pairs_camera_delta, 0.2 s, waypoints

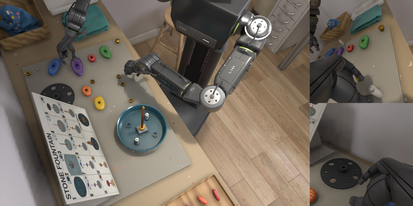R -402 -198 1150, 10 78 61, -84 39 -37, 15, tips 13 20 104, 13 59 106, 5 36 62, -9 34 55, -18 33 50. L -103 -149 1196, -2 40 92, 85 49 -19, 19, tips 12 -17 104, 13 -61 105, 5 -36 62, -8 -34 55, -18 -33 50. Base. Camera 1068, 7 -47 -88

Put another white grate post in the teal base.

R: position x=+0 y=+0 z=+0 thumb thumb_x=+0 thumb_y=-1 thumb_z=+0 index index_x=+0 index_y=+0 index_z=-1 middle middle_x=+0 middle_y=+0 middle_z=+0 ring ring_x=+0 ring_y=+0 ring_z=+0 little little_x=+0 little_y=+0 little_z=+0 | L: position x=-1 y=+3 z=+5 grip=+1 thumb thumb_x=+0 thumb_y=+0 thumb_z=+0 index index_x=+0 index_y=+1 index_z=+0 middle middle_x=+0 middle_y=+0 middle_z=+0 ring ring_x=+0 ring_y=+0 ring_z=+0 little little_x=+0 little_y=+0 little_z=-1 | base forward=+0 left=+0 turn_left=+0.0
